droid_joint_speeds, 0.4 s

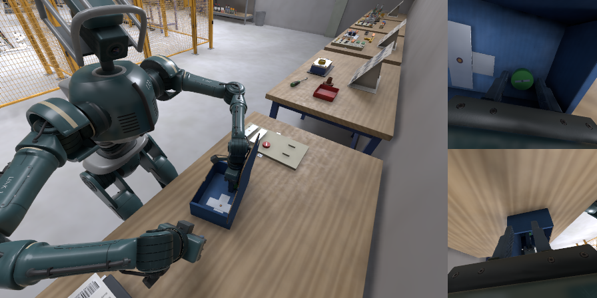R joints 83 63 -86 96 117 -71 -66, 469 -233 133, -1 56 -83, -100 -5 -2, 34. L joints 80 24 -96 90 81 -81 70, 469 73 20, 0 1 -100, -5 100 1, 52. Torso joints 337. Base. Camera 632 -442 697, -29 69 -67, 90 43 5

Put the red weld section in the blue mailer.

[0.00, 0.00, 0.00, 0.00, 0.00, 0.00, 0.00, 0.70, 0.30, 0.11, 0.13, 0.29, 0.26, -0.26, 0.13, 0.53, 0.000, 0.000, 0.000, 0.000]
